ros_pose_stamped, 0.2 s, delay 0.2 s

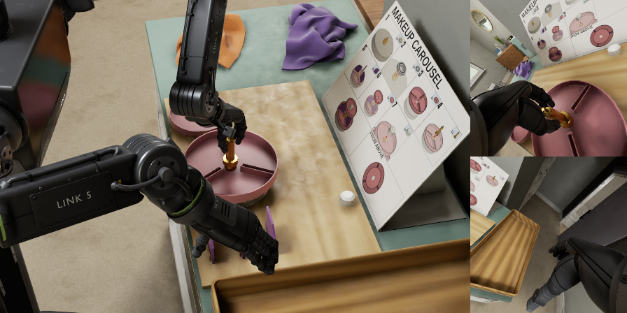R 463 -321 377, 0 0 -100, 100 0 0, 81, tips 13 -10 103, 18 89 104, 3 90 105, -11 90 102, -24 88 86. L 417 162 123, -1 -1 -100, -52 -85 1, 22, tips 13 -22 105, 20 -57 105, 5 -57 105, -9 -34 55, -18 -33 50. Base. Camera 516 -969 1205, -6 71 -70, 100 8 0
right_pose: {position: {x: 0.4629, y: -0.3211, z: 0.3771}, orientation: {x: -0.707, y: -0.707, z: 0.000, w: 0.002}}
right_gripper: {position: 0.0806}
right_thumb: {thumb_x: 0.0125, thumb_y: -0.0104, thumb_z: 0.1033}
right_index: {index_x: 0.0178, index_y: 0.0890, index_z: 0.1043}
right_middle: {middle_x: 0.0033, middle_y: 0.0896, middle_z: 0.1053}
right_ring: {ring_x: -0.0105, ring_y: 0.0899, ring_z: 0.1022}
right_little: {little_x: -0.0237, little_y: 0.0878, little_z: 0.0858}
left_pose: {position: {x: 0.4170, y: 0.1616, z: 0.1232}, orientation: {x: 0.962, y: -0.272, z: -0.001, w: 0.007}}
left_gripper: {position: 0.0224}
left_thumb: {thumb_x: 0.0126, thumb_y: -0.0219, thumb_z: 0.1048}
left_index: {index_x: 0.0202, index_y: -0.0570, index_z: 0.1052}
left_middle: {middle_x: 0.0053, middle_y: -0.0569, middle_z: 0.1053}
left_ring: {ring_x: -0.0086, ring_y: -0.0342, ring_z: 0.0552}
left_little: {little_x: -0.0181, little_y: -0.0325, little_z: 0.0501}
base: {forward: 0.0000, left: 0.0000, turn_left: 0.000}

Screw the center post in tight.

right_pose: {position: {x: 0.4625, y: -0.3197, z: 0.3777}, orientation: {x: -0.707, y: -0.707, z: 0.000, w: 0.001}}
left_pose: {position: {x: 0.4164, y: 0.1625, z: 0.1244}, orientation: {x: 0.978, y: -0.207, z: -0.004, w: 0.001}}
left_gripper: {position: 0.0000}
left_thumb: {thumb_x: 0.0127, thumb_y: -0.0261, thumb_z: 0.1050}
left_index: {index_x: 0.0202, index_y: -0.0468, index_z: 0.1058}
left_middle: {middle_x: 0.0052, middle_y: -0.0481, middle_z: 0.1054}
left_little: {little_x: -0.0179, little_y: -0.0325, little_z: 0.0503}
